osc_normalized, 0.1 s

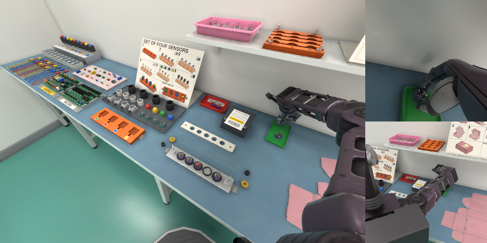R 495 -591 30, 0 0 -100, 18 -98 0, 19, tips 13 24 104, 20 55 105, 5 56 105, -8 33 53, -18 33 48. Base. Head -12 46. Camera 130 -20 520, 68 -14 -72, -21 -98 0

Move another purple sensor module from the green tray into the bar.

[-0.050, 0.041, 0.050, 0.000, -0.003, 0.101, 0.89, 0.000, 0.000, 0.000, 0.000, 0.000, 0.000, 0.000, 0.000, 0.000, 0.000, 0.000, -0.007, -0.002, 0.001, -0.007, 0.000, 0.000, 0.000, 0.000, 0.000]
